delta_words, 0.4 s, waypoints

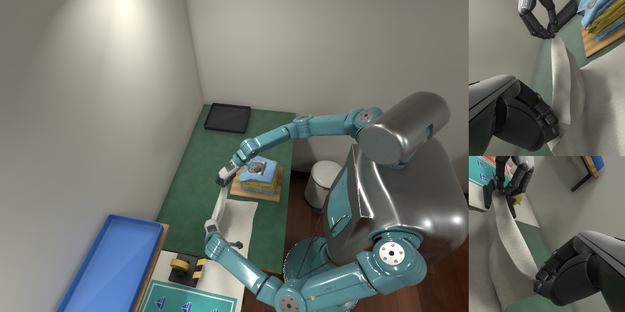R -97 1029 647, -19 98 -1, -86 -17 -48, 0, tips 16 41 123, 20 56 125, 4 55 124. L -148 1055 416, -15 98 9, 30 13 -95, 0, tips 15 -42 122, 21 -56 125, 4 -55 124. Base. Camera 1195, -4 78 62, 100 5 0

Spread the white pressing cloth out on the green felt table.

R right 36 down 13 near 6 tipnear 1 cw 3 tipright 3t501511496i500491497m500498499 L right 31 down 11 near 4 tipnear 1 cw 1 tipright 4t502491497i499507498m500502499 B500500500
